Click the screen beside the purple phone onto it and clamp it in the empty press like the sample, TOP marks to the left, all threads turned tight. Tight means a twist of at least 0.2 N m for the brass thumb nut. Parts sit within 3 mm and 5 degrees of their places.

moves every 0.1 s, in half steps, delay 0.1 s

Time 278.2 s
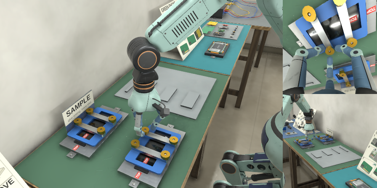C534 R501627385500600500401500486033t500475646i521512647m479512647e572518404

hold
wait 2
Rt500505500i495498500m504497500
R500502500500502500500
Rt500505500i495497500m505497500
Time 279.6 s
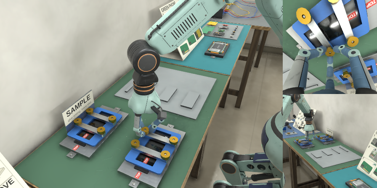C534 R501628385500600500400500508021t500482645i517508646m485510645e571519404

R501498499501570501500t500517491i475490485m519485486
R500498497501570501500t500519490i472490483m521483485
R499498499500564500500m520483485
R499498499500540500500
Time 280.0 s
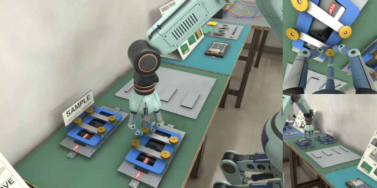C534 R501628385500600500414500551020t500482645i518507646m486511645e572519404

Ri472493484m519480485
hold
Ri473496485m518478484
R501498501500506500500
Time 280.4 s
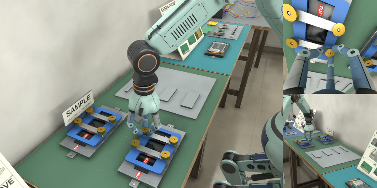C534 R501628385500600500424500565020t500482645i517505645m486512645e571519404

R501498501500530500500t500518491i473497486m517477485
R501498501500552500500
R501498501500540500500i472498486
hold
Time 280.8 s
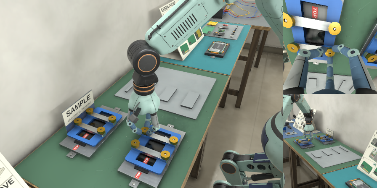C534 R501628385500600500439500579020t500482645i517506646m485509646e571519404

hold
Rt501517491i474495486m518481486
R500498500500506500500
R500498500500532500500
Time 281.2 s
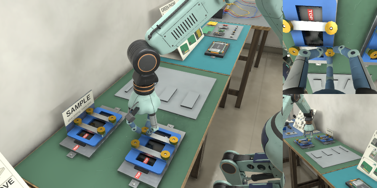C534 R501628385500600500443500583020t500482645i516509646m484509646e571519404

R500498500500552500500
R500498500500540500500
hold
hold
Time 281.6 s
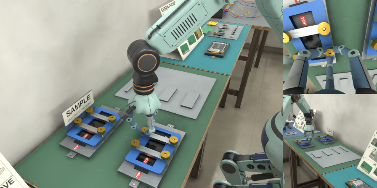C534 R501628385500600500465500594020t500482645i516508646m484509646e571519404

hold
R500498500500532500500
R500498500500556500500
R501500501500542500500i473497486m516478486
